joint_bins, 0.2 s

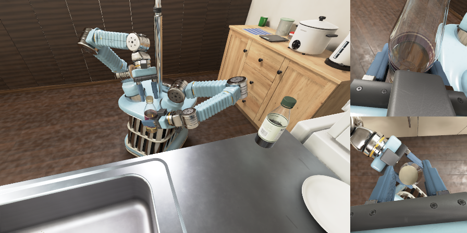R joints -17 42 69 91 -59 72 -140, 365 211 824, 30 40 -86, 80 -60 1, 48. L joints -79 -49 -82 129 -1 53 -86, 362 195 690, 10 -92 -37, -99 -11 0, 60. Torso joints 251. Camera 837 574 1243, -67 -33 -66, -48 88 5

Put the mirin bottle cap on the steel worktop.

155 100 131 180 86 59 174 131 128 128 128 128 128 128 128 142 128
